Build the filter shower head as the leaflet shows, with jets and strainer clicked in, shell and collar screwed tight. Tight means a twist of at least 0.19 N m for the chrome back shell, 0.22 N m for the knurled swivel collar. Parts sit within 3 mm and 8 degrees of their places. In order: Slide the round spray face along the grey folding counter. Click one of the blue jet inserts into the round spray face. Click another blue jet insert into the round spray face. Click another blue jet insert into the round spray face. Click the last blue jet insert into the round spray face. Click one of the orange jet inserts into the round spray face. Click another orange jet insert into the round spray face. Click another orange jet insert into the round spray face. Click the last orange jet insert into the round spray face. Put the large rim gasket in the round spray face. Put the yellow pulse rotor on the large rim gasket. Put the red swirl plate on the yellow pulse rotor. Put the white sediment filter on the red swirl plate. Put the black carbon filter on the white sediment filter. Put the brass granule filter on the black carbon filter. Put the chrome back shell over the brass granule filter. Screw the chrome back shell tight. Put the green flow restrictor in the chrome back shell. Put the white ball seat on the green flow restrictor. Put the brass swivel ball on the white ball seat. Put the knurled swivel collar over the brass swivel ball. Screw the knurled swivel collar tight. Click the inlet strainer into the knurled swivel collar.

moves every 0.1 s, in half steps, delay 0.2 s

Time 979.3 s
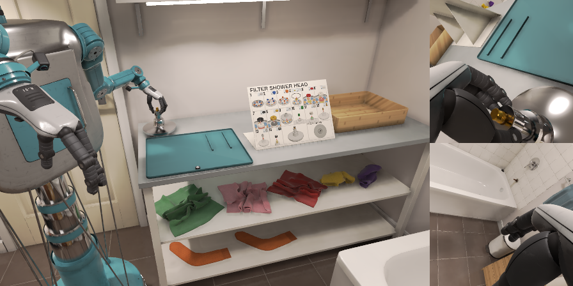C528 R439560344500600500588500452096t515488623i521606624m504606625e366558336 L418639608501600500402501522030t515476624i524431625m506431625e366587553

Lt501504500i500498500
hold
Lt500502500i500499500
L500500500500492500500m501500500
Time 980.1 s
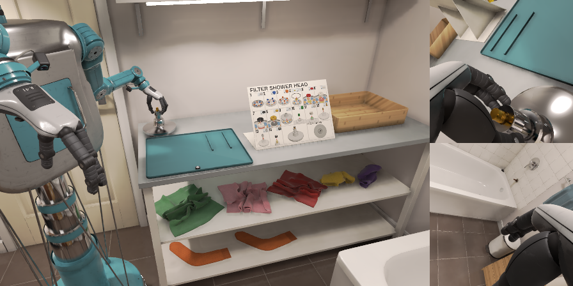C528 R439560345500600500588500452096t515488623i521606624m504606625e366558336 L418639608501600500401501516038t516480624i524427625m506427625e364589550

L502500499502392499500
L504500498500392500500e557552422
L502500499500392500500
L502500499500392500500
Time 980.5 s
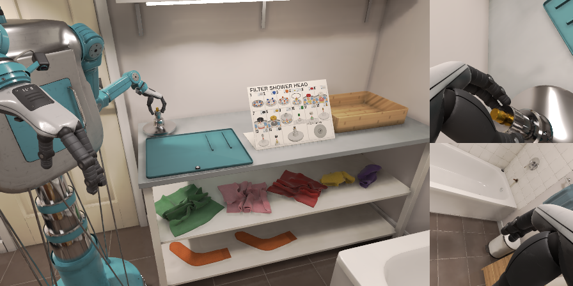C528 R439560344500600500588500452096t515488623i521606624m504606625e366558336 L418639608500600500422500437038t516480624i524427625m507427625e364600532

L502502499501392502500
L504502500501392502500
L504502500499392503500
L503500501499390503500
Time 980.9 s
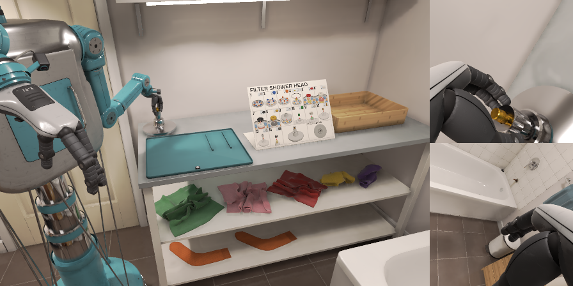C528 R439560344500600500588500452096t515488623i521606624m504606625e366558336 L418639608501600501490501401039t516480624i524427625m507427625e383608520

L503500501499390503500
L503500501499398503500
L502500499499424503500
L502500499499456503500t500498500i500502500m500503500
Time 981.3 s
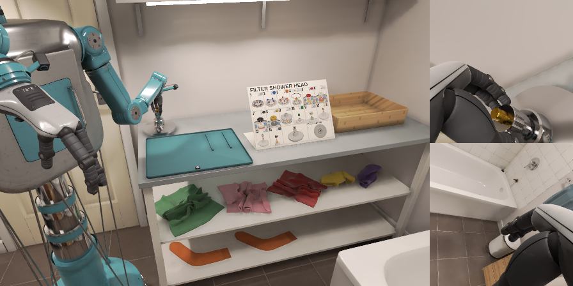C528 R439560344500600500588500452096t515488623i521606624m504606625e366558336 L418639608501600501564500423039t516480624i524426625m507427625e409605521

L502500499498480501500t499496500i500504500m500505500
Li500504500m500505500
Lt500496500i500504500m500500499
Lt500497500i500499500m500499499
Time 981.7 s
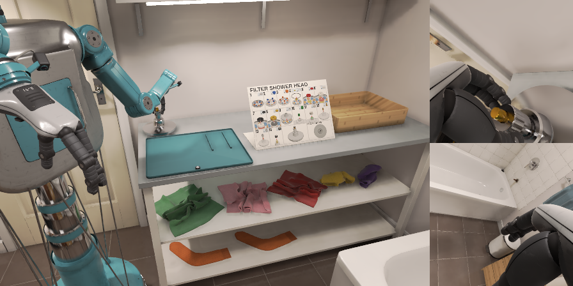C528 R439560345500600500588500452096t515488623i521606624m504606625e366558336 L418639608499600501588501453035t515478624i524428625m507429625e418600526

Lt500497501m500499500
Lt500497500
L500500500t500496500
Lt500495500
Lt501491498i499505499m500505498
Lt502481494i498510498m499511497
Lt503473490i498515497m499515495
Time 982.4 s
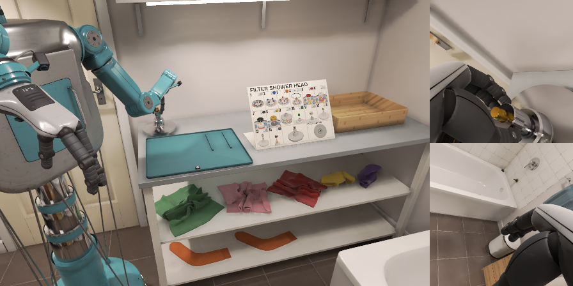C528 R439560344500600500588500452096t515488623i521606624m504606625e366558336 L418639608500600500588500453028t515472625i524429625m507429625e419600526

L500500500500506500500
L498502501500544500500t502473489i499514496
L498506501500584500500e430540457
L497506499502602499500t502473490
L497504499500606500500
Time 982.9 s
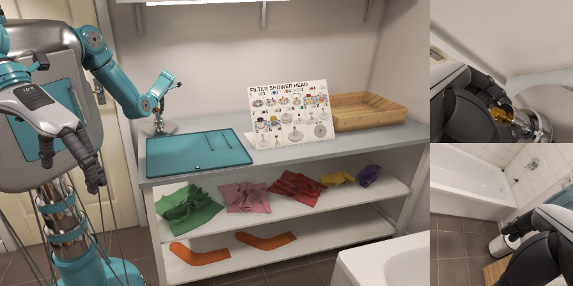C528 R439560344500600500588500452096t515488623i521606624m504606625e366558336 L418639608499600500577500436026t515471624i524430625m506430625e416601524

L498504501500608500500e383522489
L498504501499608498500
L498504501499608498500
L498504501499608498500
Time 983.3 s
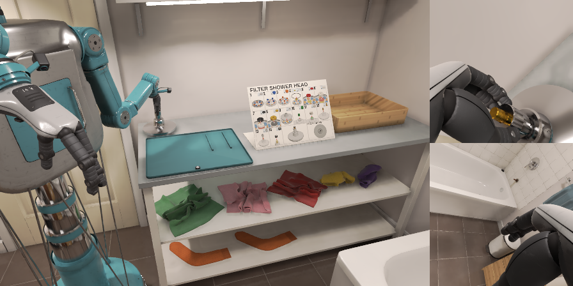C528 R439560344500600500588500452096t515488623i521606624m504606625e366558336 L418639608499600501510501401026t515471624i524431625m506430625e395608518

L501504502499608498500
L501504502499608498500
L501506502499608498500e435448575
L501508502499608498500
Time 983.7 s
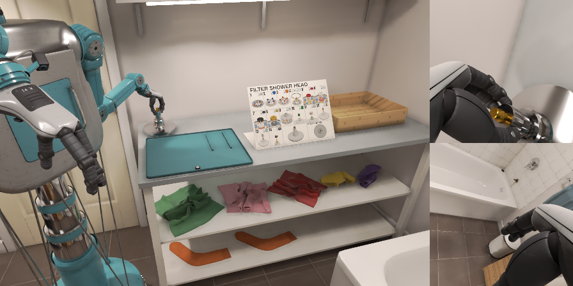C528 R439560344500600500588500452096t515488623i521606624m504606625e366558336 L417639608500600501437500422026t514472624i524431625m506430625e370605526

L502510499497608499500
L502512499497604499500e517448587
L502510499497580499500
L502510499497552499500
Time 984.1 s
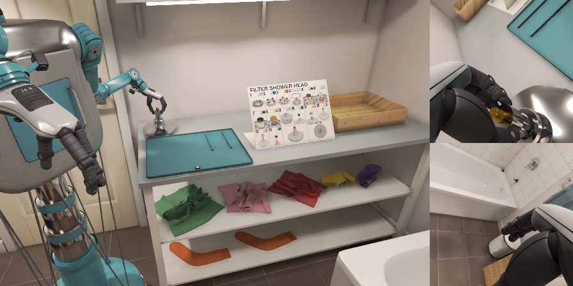C528 R439560344500600500588500452096t515488623i521606624m504606625e366558336 L417639608500600501402500480026t514472624i524431625m506431625e361593543

L504510498498526501500
hold
hold
hold
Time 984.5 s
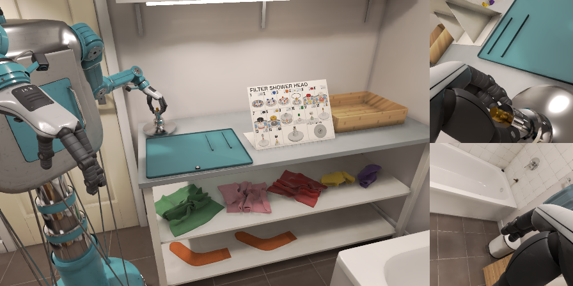C528 R439560344500600500588500452096t515488623i521606624m504606625e366558336 L417639608501600500402501522026t514472624i524431624m506431625e365587553

Lt502485496i499506499m500506498
Lt500499500i500500501m500501500
Lt500501500i500499500m500499500
Lt500501500i500498500m500498500
Lt500501499i500497499m500497500
Lt500501500i500497500m500497500
Lt500502500m500497500
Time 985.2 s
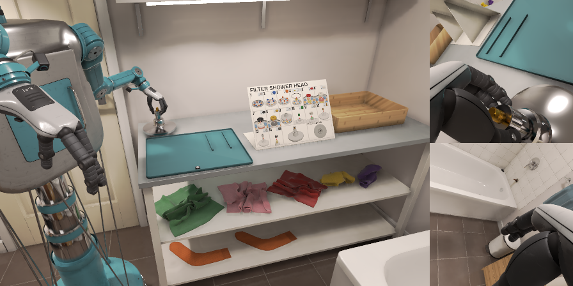C528 R439560344500600500588500452096t515488623i521606624m504606625e366558336 L417640608500600500402500522030t514475624i524430625m506430625e365587553

Li500500501m500499500
L500498500500478500500i500501500m500501500
L500492500500436500500
L499490498500404500500e468548420
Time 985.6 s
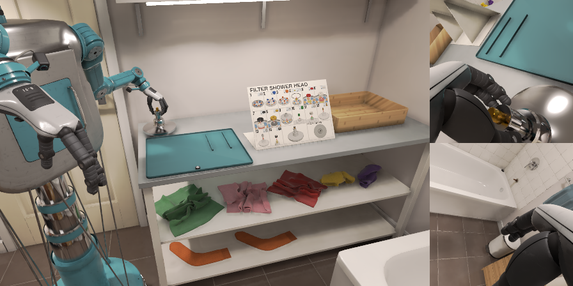C528 R439560344500600500588500452096t515488623i521606624m504606625e366558336 L418641608501600500402501522035t514477624i525427625m506426625e365587553

L499492498502392499500t501503500i500499500m500499500e487554412
L502498499500392500500e512554414
L502500499500392500500i499498501
L502500499500392500500m501499501e567552426
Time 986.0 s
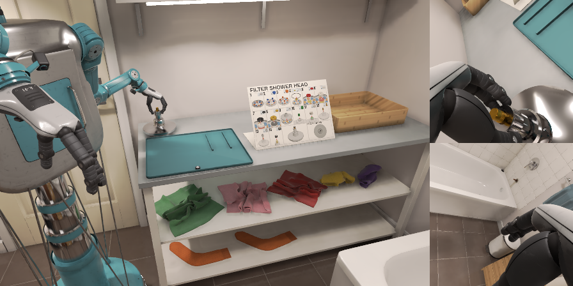C528 R439560344500600500588500452096t515488623i521606624m504606625e366558336 L417639608500600500407500463035t514478624i524429625m506427625e361595539

L502500499502392499500
L502502499501390502500
L503500501499390503500
L503500501499392503500
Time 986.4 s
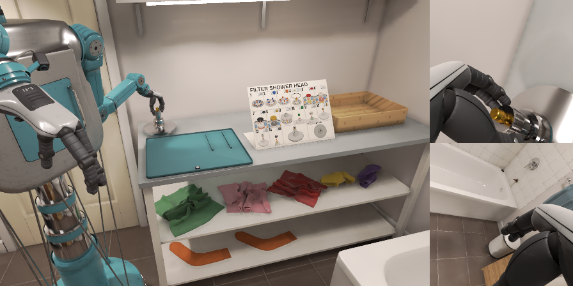C528 R439560345500600500588500452096t515488623i521606624m504606625e366558336 L418639608501600500452501412039t515480624i524426626m506426625e373606524

L503500501501392502500
L503502501499390503500
L503500501499390503500
L503500501499410503500
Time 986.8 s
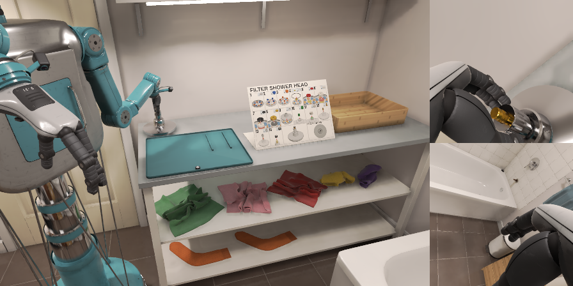C528 R439560345500600500588500452096t515488623i521606624m504606625e366558336 L418639608501600501538500408039t515480624i523426626m507426626e399608519

L503500501499440503500
L502500499499468503500t500495500i500506500m500506500
hold
Lt500495500i500506500m500506500
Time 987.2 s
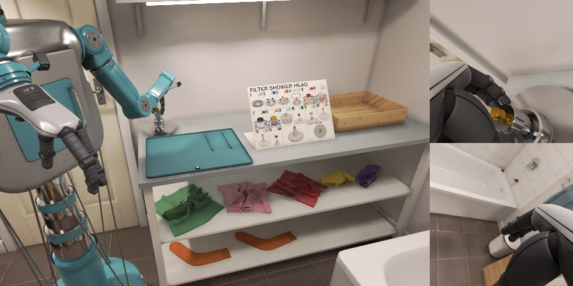C528 R439560345500600500588500452096t515488623i521606624m504606625e366558336 L418639608500600501586501449039t515480624i523427626m507426626e417601526

Lt500496500i500501499m500500499
Lt500496500
Lt501496499i500505499m499504499
Lt501487496i499512498m499511497
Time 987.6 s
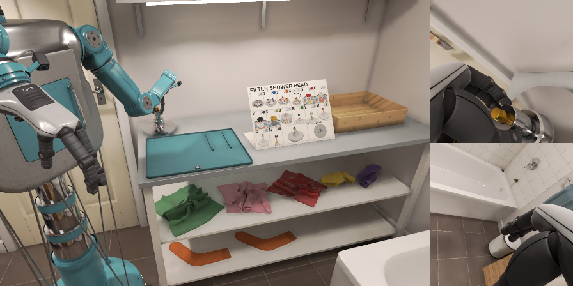C528 R439560345500600500588500452096t515488623i521606624m504606625e366558336 L418639608499600501589501454030t515475624i524430626m507430626e418600527

Lt502477492i498517496m499516495
L500502500499524498500t503474491i498517495m500516494e475514489
L502504499499568498500
L501506497500602500500m500514495
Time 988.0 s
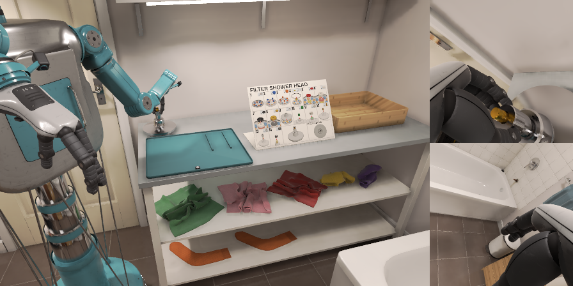C528 R439560345500600500588500452096t515488623i521606624m504606625e366558336 L418639608499600500588501452026t515473624i524432626m506432625e418600527

L501506497500614500500t503473491e391538463
L501506497500616500500
L501508497500616500500
L501510497497616499500
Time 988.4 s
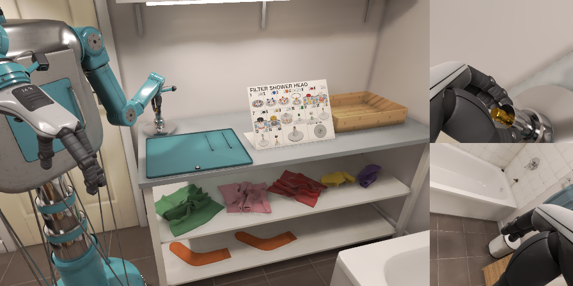C528 R439560344500600500588500452096t515488623i521606624m504606625e366558336 L418639608499600501535501406026t515473624i525432625m507432625e401607520

L501512497497614499500
L501514497497614499500
L498514496497616499500
L498512496497598499500
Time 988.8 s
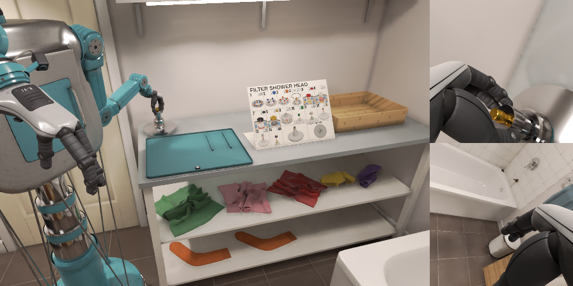C528 R439560344500600500588500452096t515488623i521606624m504606625e366558336 L418639608500600501454501411026t514473624i525433625m507432625e375606524

L499512498497568499500
L498512496497546499500
L500512496497538499500
L500512496498538501500
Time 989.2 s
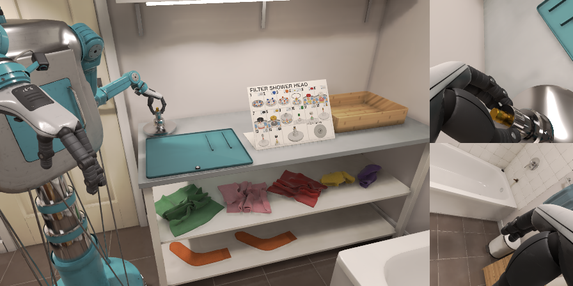C528 R439560344500600500588500452096t515488623i521606624m504606625e366558336 L418639608500600501411501454026t514473624i525433625m507432625e360596537

L498512496498538501500
L498512496498538501500
L498512496498538501500
L498512495498538501500
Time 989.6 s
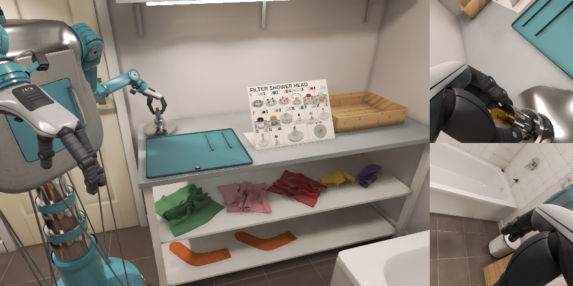C528 R439560344500600500588500452096t515488623i521606624m504606625e366558336 L418639609501600501402501479026t517473624i525433625m506433625e359592543

L498512495498538501500
L498512495498538501500
L498510496498538501500
L498510496498530501500
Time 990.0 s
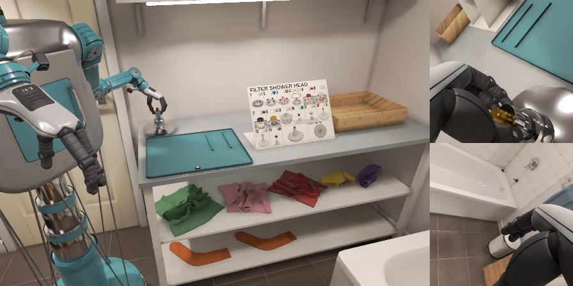C528 R439560344500600500588500452096t515488623i521606624m504606625e366558336 L418639608501600501400501505026t518474624i525433625m506433625e361588549

L498510496498516501500t499473490m500512496
hold
hold
Lt497479493i498512497m500508497
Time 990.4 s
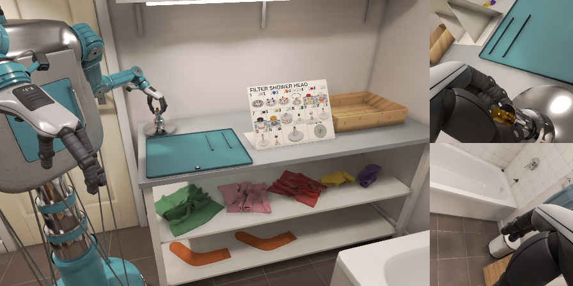C528 R439560344500600500588500452096t515488623i521606624m504606625e366558336 L418639609502600500402502521025t519474624i524433625m506434625e364585554

Lt499493498i499504499m500503499
Lt500501500i500499500m500499500
Lt500501500i500499500m500499500
Lt500501500i500498500m500498500
Lt500502500i500498500m500498500
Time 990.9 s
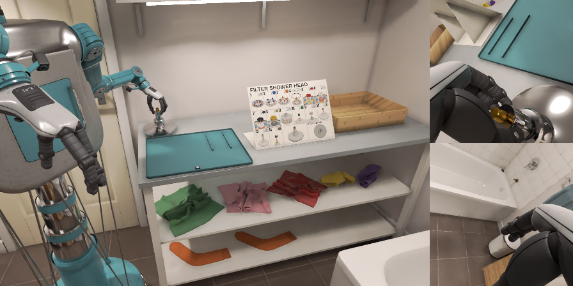C528 R439560344500600500588500452096t515488623i521606624m504606625e366558336 L418640608501600500402501521029t519475624i524431625m506432625e364585554

Lt500505500i500495500m500495500
Lt498504500i500496500m500495500
Lt497503500
L500500500m500499500
